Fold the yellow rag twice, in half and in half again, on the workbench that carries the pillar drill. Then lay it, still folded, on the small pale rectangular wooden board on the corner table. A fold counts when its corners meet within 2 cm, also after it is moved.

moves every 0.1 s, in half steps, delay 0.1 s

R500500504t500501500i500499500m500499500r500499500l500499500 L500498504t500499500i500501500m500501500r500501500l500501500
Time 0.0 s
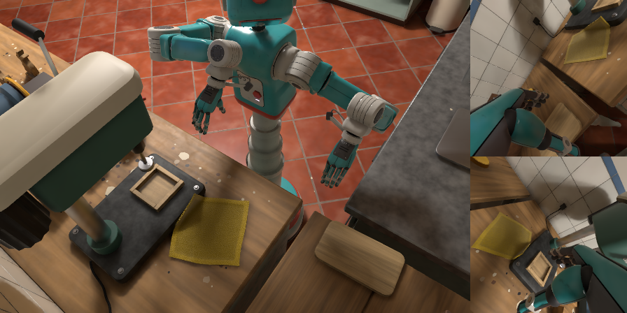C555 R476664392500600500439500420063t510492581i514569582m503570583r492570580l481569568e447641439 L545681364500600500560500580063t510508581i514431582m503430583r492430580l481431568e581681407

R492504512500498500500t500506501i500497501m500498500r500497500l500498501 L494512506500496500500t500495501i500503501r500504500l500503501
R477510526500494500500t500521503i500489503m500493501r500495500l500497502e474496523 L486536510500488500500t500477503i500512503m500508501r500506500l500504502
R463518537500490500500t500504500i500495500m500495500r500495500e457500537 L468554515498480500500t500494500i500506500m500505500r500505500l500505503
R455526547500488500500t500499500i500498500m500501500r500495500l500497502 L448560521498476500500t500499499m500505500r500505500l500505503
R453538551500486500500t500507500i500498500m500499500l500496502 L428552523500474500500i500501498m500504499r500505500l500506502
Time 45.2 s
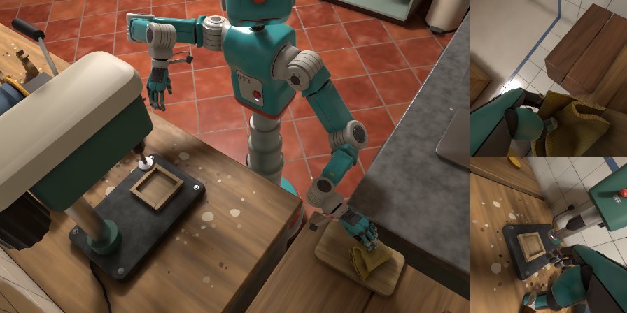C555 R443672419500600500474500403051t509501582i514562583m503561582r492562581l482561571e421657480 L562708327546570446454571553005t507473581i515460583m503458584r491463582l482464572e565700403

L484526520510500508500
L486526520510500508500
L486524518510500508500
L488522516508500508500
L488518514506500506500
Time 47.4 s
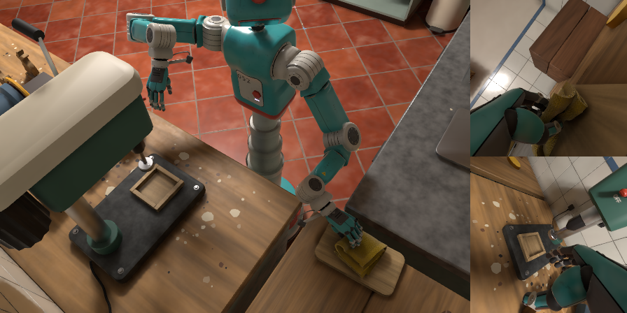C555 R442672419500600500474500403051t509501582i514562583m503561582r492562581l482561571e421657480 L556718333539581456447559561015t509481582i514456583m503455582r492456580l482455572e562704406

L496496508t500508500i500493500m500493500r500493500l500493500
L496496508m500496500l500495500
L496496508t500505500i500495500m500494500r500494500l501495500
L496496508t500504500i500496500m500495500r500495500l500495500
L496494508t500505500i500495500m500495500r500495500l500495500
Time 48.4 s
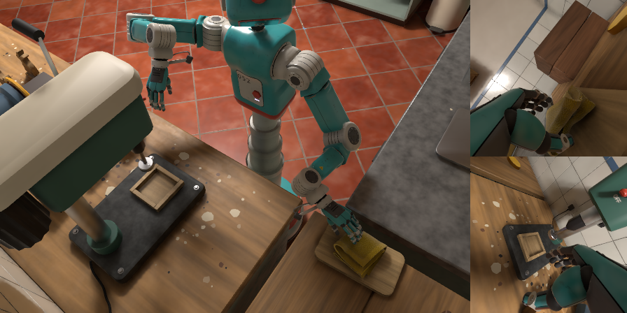C555 R442672419500600500474500403051t509501582i514562583m503561582r492562581l482561571e421657480 L554713336539581456447559561049t510499582i514439583m503439583r492439580l482439571e562704406

L490446514508500506500r500497500
L490440514514500512500t500504500i500496500m500496500r500496500l500497498
L490440516518500518500
L490448516522500520500
L494468510516500512500
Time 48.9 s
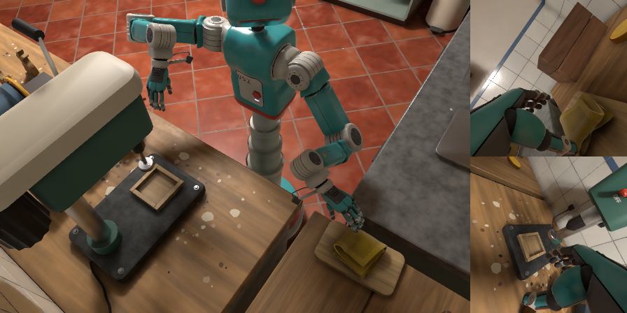C555 R442672419500600500474500403051t509501582i514562583m503561582r492562581l482561571e421657479 L550698340529590467441544568061t510505582i514433583m503433583r492433580l482436570e561700399

L500488504506500504500
hold
hold
L500498504
hold
hold
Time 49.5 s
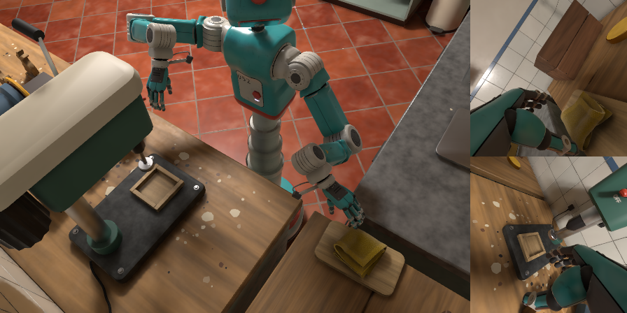C555 R442672419500600500474500403051t509501582i514562583m503561582r492562581l482561571e421657479 L550696340527591470440541569061t510505582i514434583m503433583r492433580l482435570e561699398

L508502488508510502500t500497500i500501500m500501500r500504500l500501501
L517508474518522504500t500491502i500505501m500503500r500506500l500503501
L519510468522526502500t500496500i500504500m500505500l500503501
L519510470522526502500t500498499i500503499m500505500r500505500l500502501
L519510472522526500500i500502499m500505500r500505500l500503501
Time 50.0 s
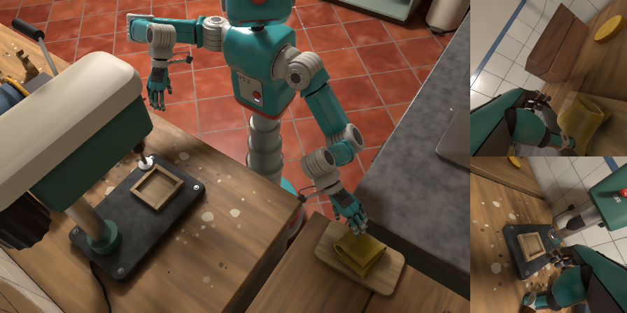C555 R442672419500600500474500403051t509501582i514562583m503561582r492562581l482561571e421657479 L552698336522595476448532579052t510499583i514437584m503436583r492438580l482438571e562697397

L517512472522526498500t500498499i500504500m500505500r500505500l500506501
L515514472522526494500t500495500i500506500m500505500r500504500l500505501
L515514472522528492500t500494500m500505500r500505500l500504500
L515514474524528492500t500494500i500505500m500505500
L514514476522526490500t500495500i500505500m500505500r500504500l500503500
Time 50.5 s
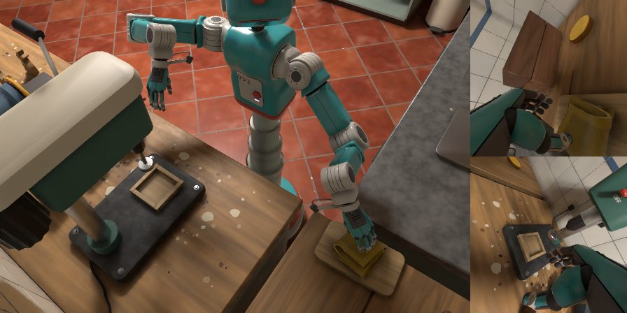C555 R443672419500600500474500403051t509501582i514562583m503561582r492562581l482561571e421657479 L556702328521597491470515594041t510495582i514444583m503444583r492445580l482445572e563692394

L514514476522526490500t500498500i500502500m500502500
L514514478520528488500t500494500i500503500m500502500r500503500l500503500
L512516480520528486500t500496500i500503500m500503500
L512518480520528484500t500494500i500504500m500502500r500502500l500503500
L510518482518530482500t500498500m500503500
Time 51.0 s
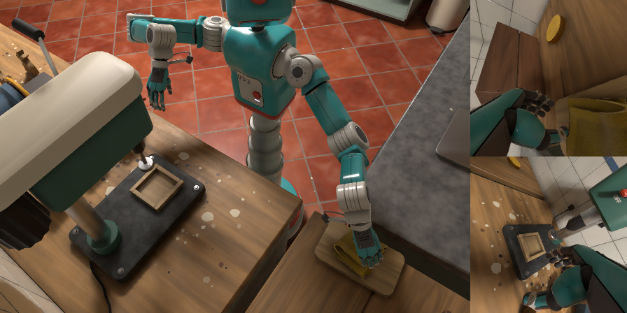C555 R443672419500600500474500403051t509501582i514562583m503561582r492562581l482561571e421657479 L561706321530595505495497600029t510488582i514449583m503449583r492450580l482449572e559685388

L510518484516528482500t500493499i500504500l500501500
L506510492510518488500t500501500i500501500
hold
Li500499500
Lt500501500
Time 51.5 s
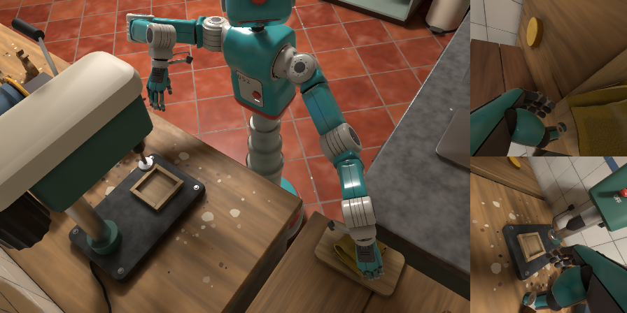C555 R442672419500600500474500403051t509501582i514562583m503561582r492562581l482561571e421657480 L563710317542590509513484598022t510485582i514453583m503452583r492451580l482450572e554681384

hold
hold
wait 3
L498502508500504500500
L496506510500512500500
L496506510500518502500
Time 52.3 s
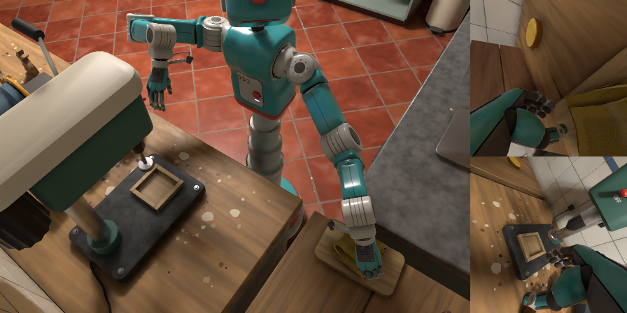C555 R443672419500600500474500403051t509501582i514562583m503561582r492562581l482561571e421657480 L562710318542590508515484598024t510486582i514452583m503452583r492451580l482450572e554681384

L494506510500520500500
L494508510500516500500
L496510508500510500500
L498510506500508500500
L498510506500506500500
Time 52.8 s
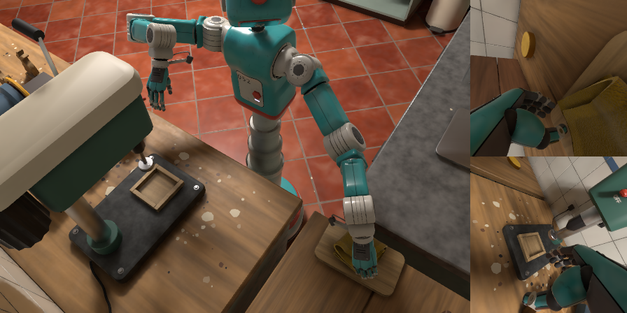C555 R443672419500600500474500403051t509501582i514562583m503561582r492562581l482561571e421657480 L561713318543590502528484595024t510486582i514452583m503452583r492451580l482450572e557684387

L500510506500504500500
L500510506500502500500
L500510506
L500508506
L500506504
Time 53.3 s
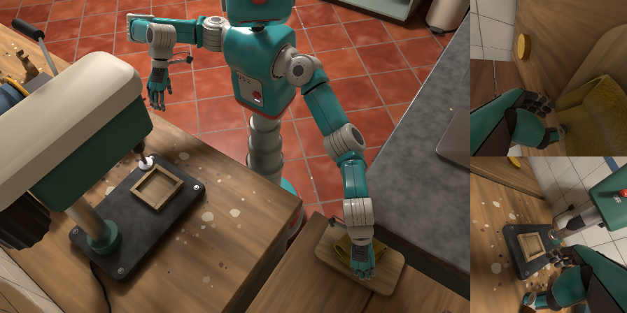C555 R443672419500600500474500403051t509501582i514562583m503561582r492562581l482561571e421657480 L561716319543590501530484594024t510486582i514452583m503452583r492451580l482450572e557685387

L498506504
L498506504
L500506506
L500506506
L500506504
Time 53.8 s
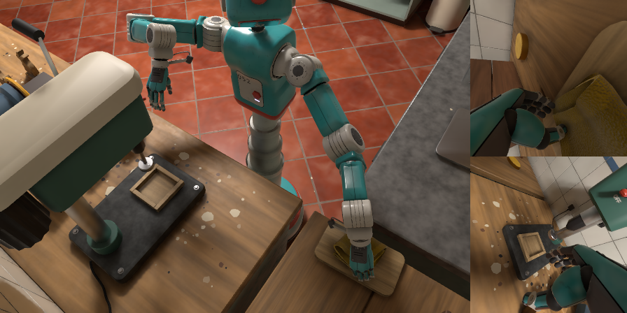C555 R443672419500600500474500403051t509501582i514562583m503561582r492562581l482561571e421657480 L561718319543590502530484594024t510486582i514452583m503452583r492451580l482450572e557686387

L500506504
hold
L500498504i501498500
hold
hold
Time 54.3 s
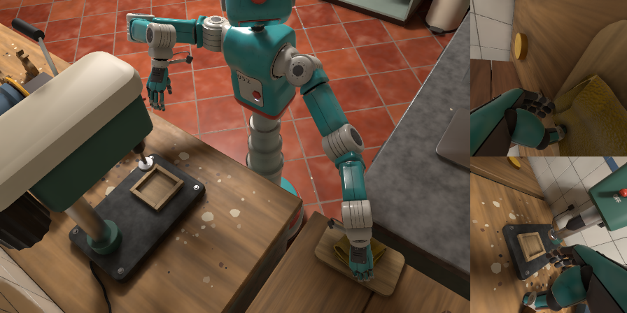C555 R442672419500600500474500403051t509501582i514562583m503561582r492562581l482561571e421657479 L561718319543590501530484594024t509486582i514453582m503452583r492451580l482450572e557686387

Li501498501
Lt501500501
hold
L500500504502500500500
L500500504506502498500t501501500i500497500
L500498504508502496500t501499500i500500501m500502500r500502500l500502500
L500498502i500501500
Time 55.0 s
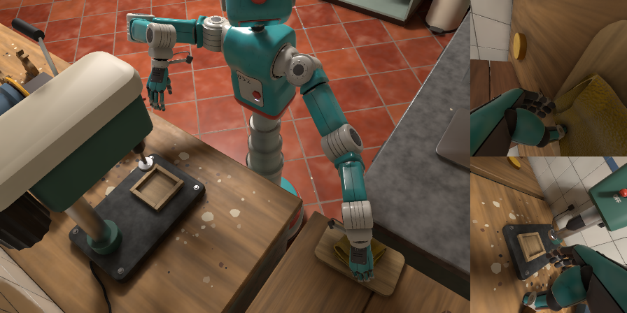C555 R442672419500600500474500403051t509501582i514562583m503561582r492562581l482561571e421657479 L561718319544590503531481593023t510486583i514453583m503452583r492451580l482451572e556685387

L500500500t500496499m500501500r500507500l500506500
Lt501486496i500506498m500503499l500506500
L498500502t502479493i500509497m500505498r500505500
L498500500t503479492i500510497m500505498
Lt502486494m500504499l500501500
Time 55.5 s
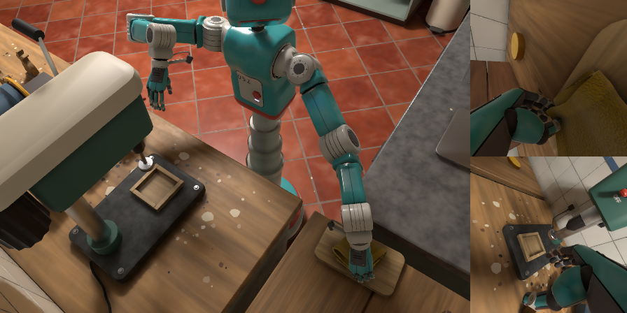C555 R443672419500600500474500403051t509501582i514562583m503561582r492562581l482561571e421657479 L561718318544589505531480593004t510473579i514460581m503457581r492459580l482457572e554684385

Lr500502500l500502500
Lt502490496i499507498m500503500
Lt501493498i499506499r500502500l500502500
Lt501496499i500505499m500502500r500502500l500502500
Lt501498500i500504500r500502500l500502500
Lt501500500i500503500m500501500r500502500l500502500
Lt500502501i500501500
L500498504t500502501r500502500l500501500
L500494504t500502501r500501500l500501500
